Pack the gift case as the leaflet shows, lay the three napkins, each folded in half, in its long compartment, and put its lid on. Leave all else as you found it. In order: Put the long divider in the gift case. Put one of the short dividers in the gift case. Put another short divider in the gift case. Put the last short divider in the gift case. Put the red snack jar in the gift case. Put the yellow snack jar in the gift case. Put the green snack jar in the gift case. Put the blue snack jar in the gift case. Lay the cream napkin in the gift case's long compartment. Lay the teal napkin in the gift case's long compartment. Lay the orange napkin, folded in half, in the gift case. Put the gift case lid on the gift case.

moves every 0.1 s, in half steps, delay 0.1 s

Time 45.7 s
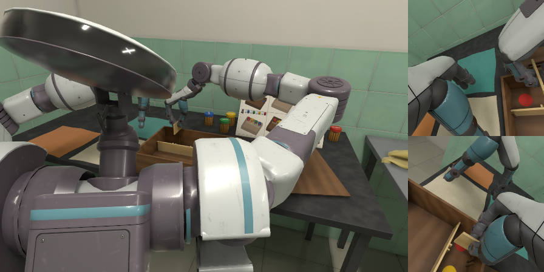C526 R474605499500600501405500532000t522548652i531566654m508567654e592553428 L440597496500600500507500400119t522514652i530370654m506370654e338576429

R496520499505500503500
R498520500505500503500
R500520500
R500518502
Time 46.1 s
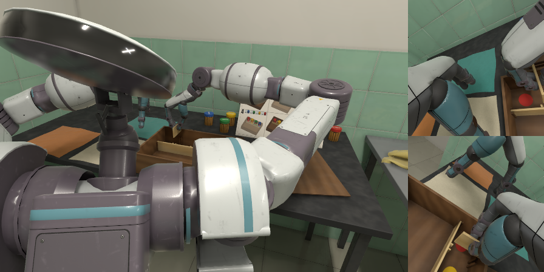C526 R473609499498600504405497532000t522548652i531567654m506567654e593555428 L440597496500600500507500400119t522514652i530370654m506370654e338576429

R500516502
R501514504
R500514502
R500514502
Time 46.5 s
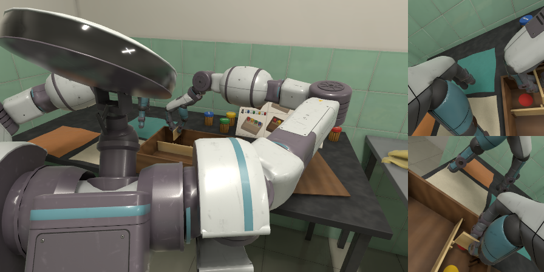C526 R473613500498600504405497532000t522548652i531567654m506567654e593556428 L440597496500600500507500400119t522514652i530370654m506370654e338576429

R500510500
R500506500
hold
hold
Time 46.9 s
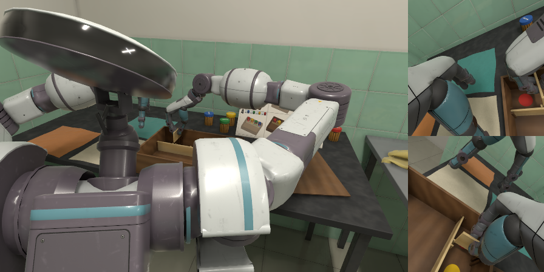C526 R473615500498600504405497532000t522548652i531567654m506567654e593557428 L440597496500600500507500400119t522514652i530370654m506370654e338576429

hold
R500502500
R500504502
R500508500
R500510500
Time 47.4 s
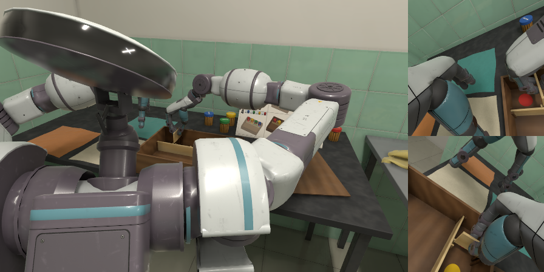C526 R473615500498600504405497532000t522548652i531567654m506567654e593557428 L440597496500600500507500400119t522514652i530370654m506370654e338576429

R500512500
R500510500
R500508500
R500506500
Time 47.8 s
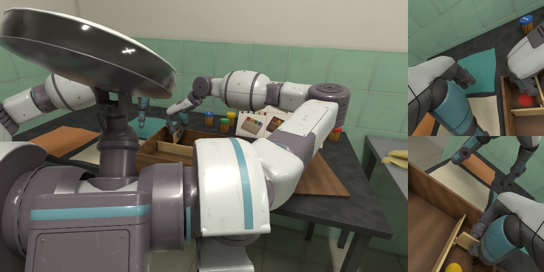C526 R473617500498600504405497532000t522548652i531567654m506567654e593558428 L440597496500600500507500400119t522514652i530370654m506370654e338576429

hold
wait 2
R500504500
R500510500
R500518500
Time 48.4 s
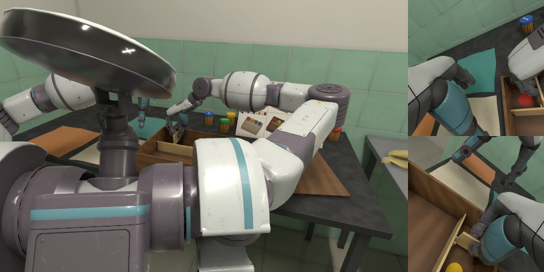C526 R473618500498600504405497532000t522548652i531567654m506567654e593558428 L440597496500600500507500400119t522514652i530370654m506370654e338576429

R500522500
R500524500e500514502
R500524500e500514502
R500524500e500512502
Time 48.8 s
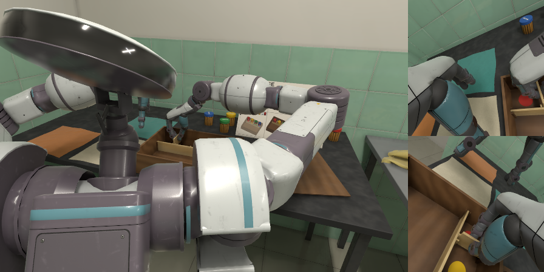C526 R473622500498600504405497532000t522548652i531567654m506567654e593560429 L440597496500600500507500400119t522514652i530370654m506370654e338576429

R500522500e500512502
R500516500
R500512500
R500508500
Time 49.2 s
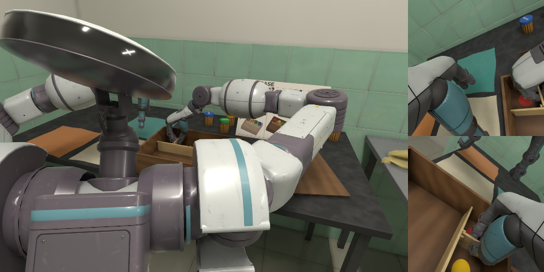C526 R473627500498600504405497532000t522548652i531567654m506567654e593562429 L440597496500600500507500400119t522514652i530370654m506370654e338577429

R500506500
R500506500
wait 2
R500504500t502517494i499488495m500492496
R500502500t500499500i500499500m500499500
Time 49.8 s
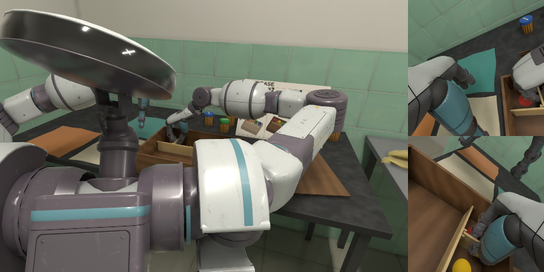C526 R473627500498600504405497532000t522548652i531567654m506567654e593563429 L440597496500600500507500400119t522514652i530370654m506370654e338577429

Ri500501500m500501500
hold
Rt500501500i500501500m500501500
Rt500500499i500501500m500501500
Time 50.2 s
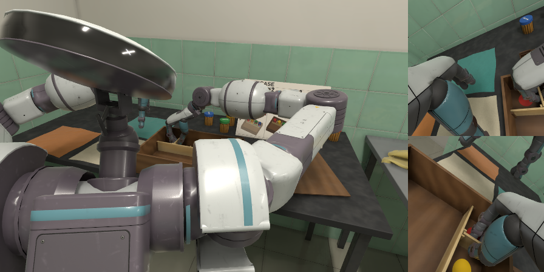C526 R473628500498600504405497532003t522545653i531568655m506568654e593563429 L440597496500600500507500400119t522514652i530370654m506370654e338577429

Rt500496500i500505500m500505500
R500498500t500498500i500504500
R500494500t500495501i500506500m500506500
R500486500t500493500i499507500m500507500
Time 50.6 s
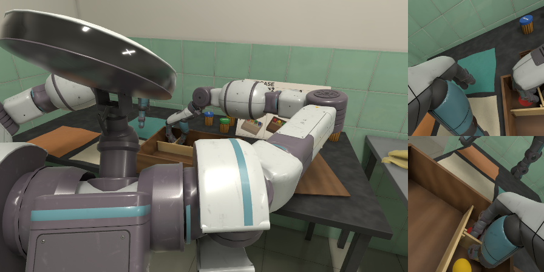C526 R473628500498600504405497532010t522543653i531573655m506573654e593563429 L440597496500600500507500400119t522514652i530370654m506370654e338577429

R500474500t500492500i499507500m500507500
R500460500t499499500i499501500m500501500
R500448502498504498500t499498500i500502500m500502500
R502442502496508499500t500498500i500503500m500503500
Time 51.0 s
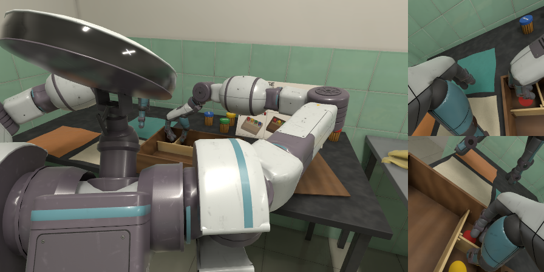C526 R473621500498600504405497532022t521537653i530579655m506579654e593560429 L440597496500600500507500400119t522514652i530370654m506370654e338577429

R505438503495510497500
R511442506495514497500e501474494
R516456509496522499500
R524474512498528500500
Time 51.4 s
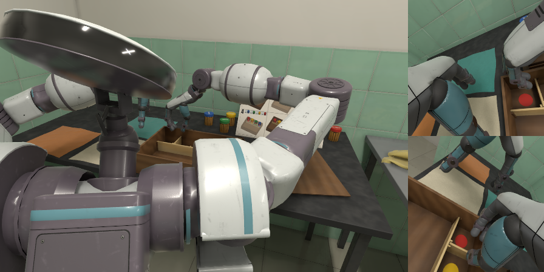C526 R475609501500600501408500540028t522534653i530582655m506582654e592554428 L440596496500600500507500400119t522514652i530370654m506370654e338577429

R529486513500532500500
R531494515500536500500
R531496515500538500500
R533498516500536500500
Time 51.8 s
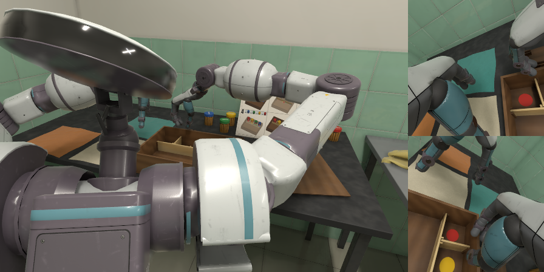C526 R481607504500600500421500561028t522534653i530582655m506582654e595550424 L440597496500600500507500400119t522514652i530370654m506370654e338577429

R533496516500536500500
R531496515502536500500e512492486
R531496515502536500500
R533496514500536500500
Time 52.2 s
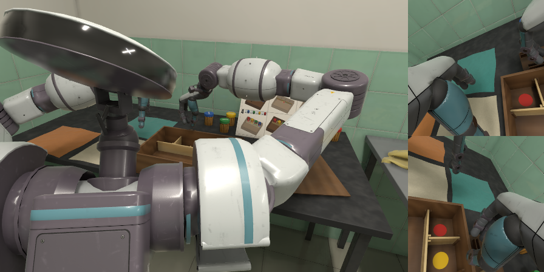C526 R487606507500600500439500579028t522534653i530582655m506582654e598547421 L440597496500600500507500400119t522514652i530370654m506370654e338577429

R533498514500536500500
R531502515502536500500
R531506515502536498500
R531506517500536498500
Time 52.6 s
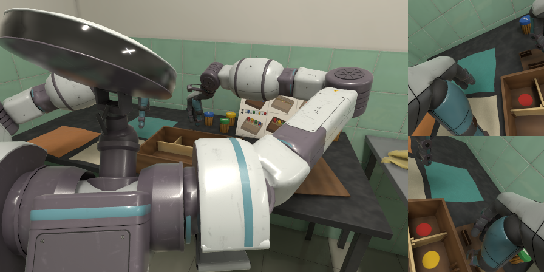C526 R494606510499600500461500592028t522534653i530582655m506582654e599545419 L440597496500600500507500400119t522514652i530370654m506370654e338577429

R531508517500536500500e498496500
R531510517500536500500e500504502
R533510514500536500500
R531510515500536498500
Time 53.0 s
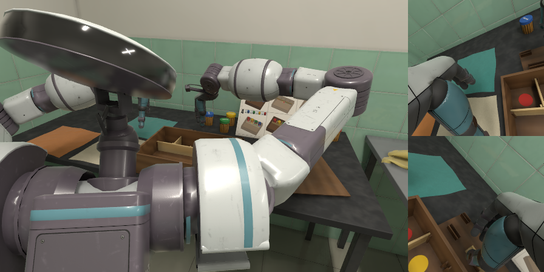C526 R501608513499600500486500599028t522534653i530582655m506582654e599544419 L440597496500600500507500400119t522514652i530370654m506370654e338577429

R531510515502536498500
R531510515502536498500
R533512514500536500500
R529514515500532500500
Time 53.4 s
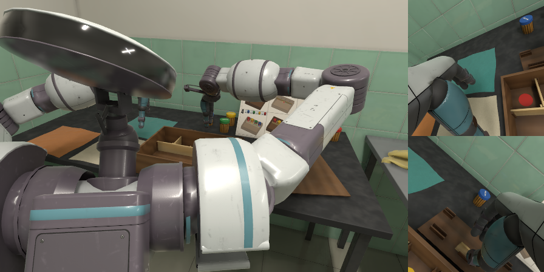C526 R507610516500600500512500599028t522534653i530582655m506582654e597543420 L440597496500600500507500400119t522514652i530370654m506370654e338576429

R522524510500526500500
R514534508500520498500
R507544505500512498500e492516514
R502548502500506500500e496520511
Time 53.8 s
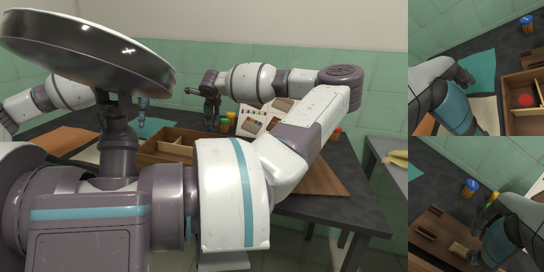C526 R512615518500600500529500596028t522534653i530582655m506582654e595543422 L440597496500600500507500400119t522514652i530370654m506370654e338576429

R502546500500504500500e497518509
R500536500e497518509
R500530500e499516506
R500524500
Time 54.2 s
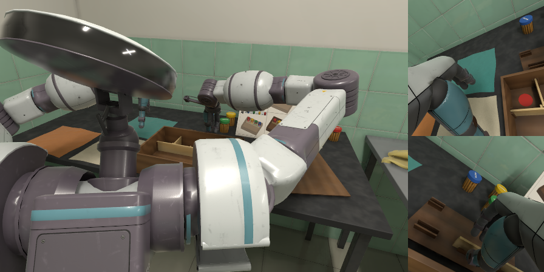C526 R512624519500600500532500595028t522534653i530582655m506582654e595547424 L440597496500600500507500400119t522514652i530370654m506370654e338577429

R500518500
R500510500
R500504500
hold
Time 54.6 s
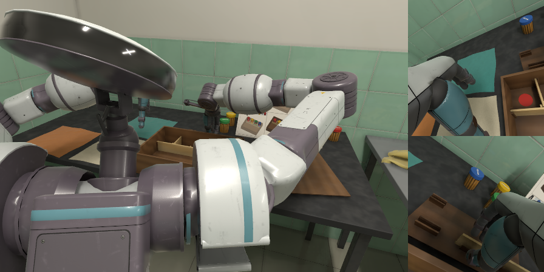C526 R512627519500600500532500595028t522534653i530582655m506582654e595549424 L440597496500600500507500400119t522514652i530370654m506370654e338577429

Ri500499500m500499500
R500500500t500504500i500496500m500496500
Ri500495500m500495500
Ri500495500m500495500
Rt500503500i500495500m500495500
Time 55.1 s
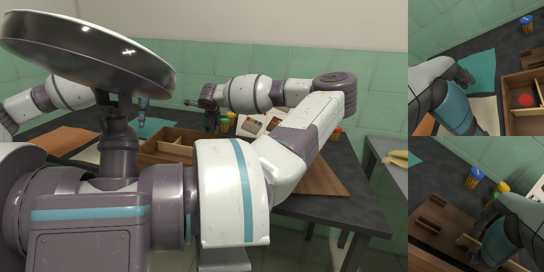C526 R512627519500600500531500595020t522537653i530578655m506578654e595549424 L440597496500600500507500400119t522514652i530370654m506370654e338577429

Rt500503500i500495500m500495500
Rt500503500i500494500m500495500
Rt500503501i500494500m500495500
Rt499503501i500494500m500495500
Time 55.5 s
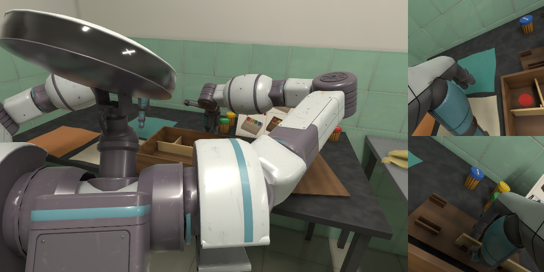C526 R512627518500600500531500595010t522541653i530571655m506572655e595549424 L440597496500600500507500400119t522514652i530370654m506370654e338577429

Rt499504500i500494500m500495500
Rt500506500m500495500
Rt500503499i500497499m500499499
Rt502517494i499489495m500496497
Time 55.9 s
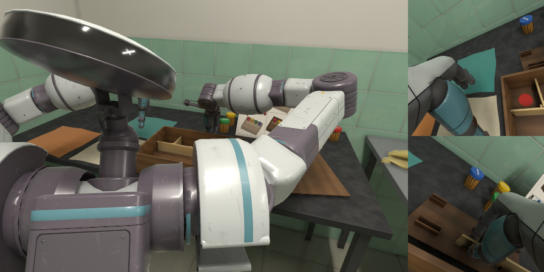C526 R512627519500600500531500595002t521544654i530566655m506567655e595549424 L440597496500600500507500400119t522514652i530370654m506370654e338577429

Rt503529488i499481491m500491495
Rt505536483i498476488m501488494
hold
Rt504535484i496476488
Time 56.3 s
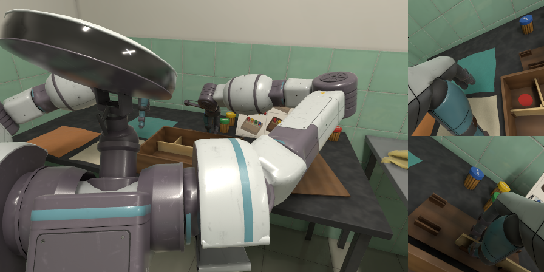C526 R512627519500600500532500595000t522547653i532565655m507566654e595549424 L440597496500600500507500400119t522514652i530370654m506370654e338577429

Rm500488494
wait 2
R500498500
R500494500
R500488500
R500482498
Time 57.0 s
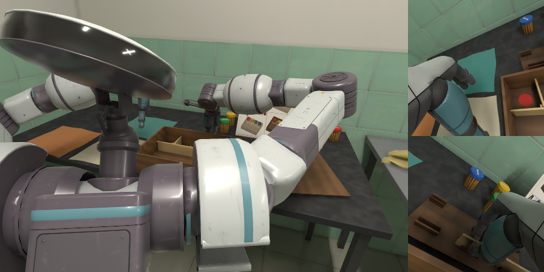C526 R512627519500600500532500595000t522547653i531565655m507566654e595549424 L440597496500600500507500400119t522514652i530370654m506370654e338577429

R500474498
R500468498500498500500
R500456498500496500500
R499444496500492500500
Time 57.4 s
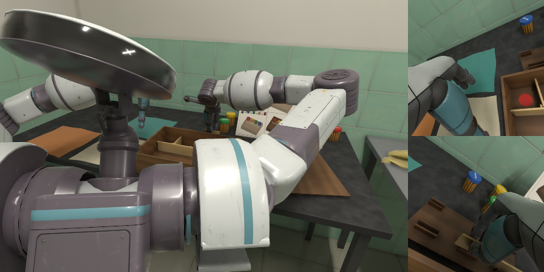C526 R512622518500600500531500595000t521547653i531565655m507567654e595547423 L440597496500600500507500400119t522514652i530370654m506370654e338577429

R497438494500488500500
R497438494500486500500e509484484
R494452491500482500500e513492483
R490468488500474500500e515498483
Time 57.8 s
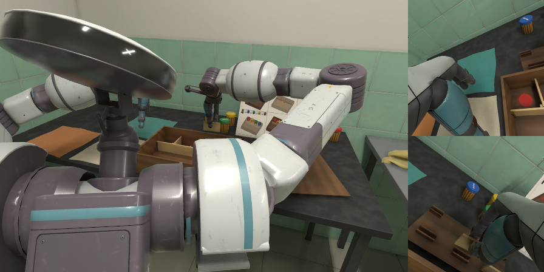C526 R511610517500600500524500597000t521547653i531565655m507567654e596542420 L440597496500600500507500400119t522514652i530370654m506370654e338577429

R487484482498468500500e517504483
R485490482500466500500e519508482
R484494480500464500500e521512482
R482496481500462500500
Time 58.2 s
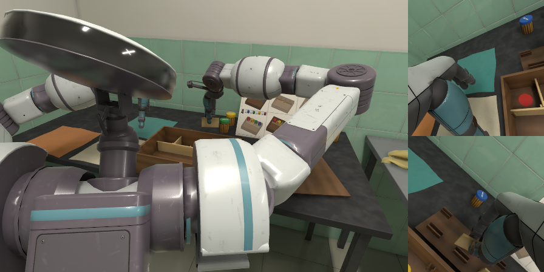C526 R509606514500600500504500600000t521547653i531565655m507567654e600543417 L440597496500600500507500400119t522514652i530370654m506370654e338577429

R484498480498462500500
R484496480498464500500
R484496480500464500500
R482496481500464502500
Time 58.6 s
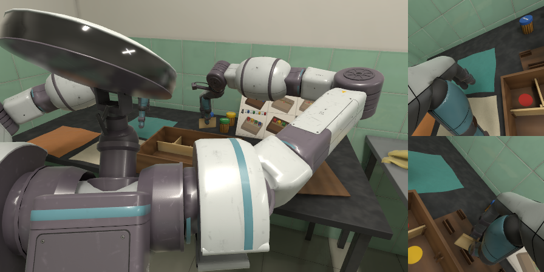C526 R505605510501600500477500597000t521547653i531565655m507567654e603544414 L440597496500600500507500400119t522514652i530370654m506370654e338577429

R482496481500462502500
R482494481498462500500e511516494
R482496481498464500500
R484498480498464500500
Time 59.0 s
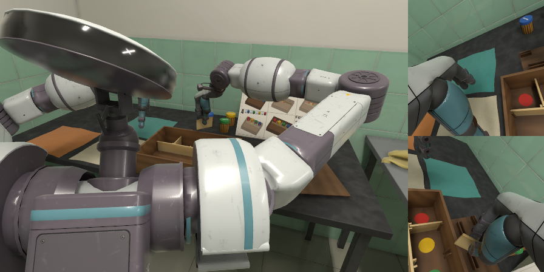C526 R502604506500600501452500588000t521547653i531565655m507567654e605546412 L440597496500600500507500400119t522514652i530370654m506370654e338577429

R484498480500464500500
R484496480500464500500
R484500479498464500500
R484504477498464500500
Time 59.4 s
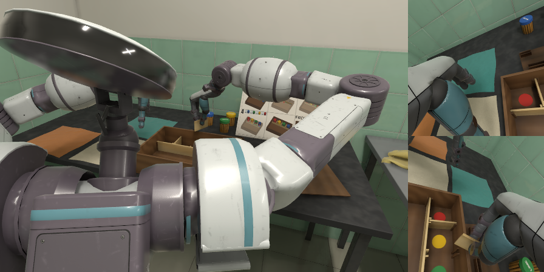C526 R498603502501600501431500573000t521547653i531565655m507567654e606548412 L440597496500600500507500400119t522514652i530370654m506370654e338577429

R485508474498462500500t505534485i497475488
R485510474498462500500e499522508
R485510474498464500500e501526508
R485512474500466500500e496520511
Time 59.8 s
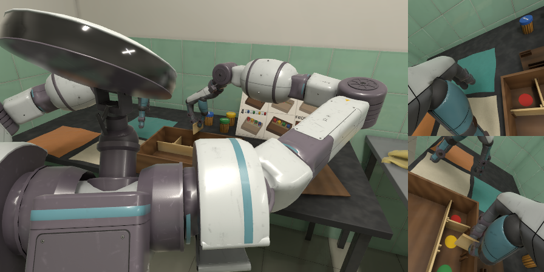C526 R495604497500600500415500552000t522547653i531565655m507567654e606551413 L440597496500600500507500400119t522514652i530370654m506370654e338577429

R488512480500472500500
R491520485498480500500
R495524493498488500500
R498530498
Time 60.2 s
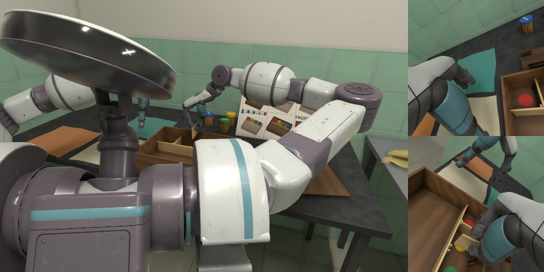C526 R492607493500600500406500534000t522547653i531565655m507567654e605554415 L440597496500600500507500400119t522514652i530370654m506370654e338577429

R500524500
R502516500
R500508500
R500504500
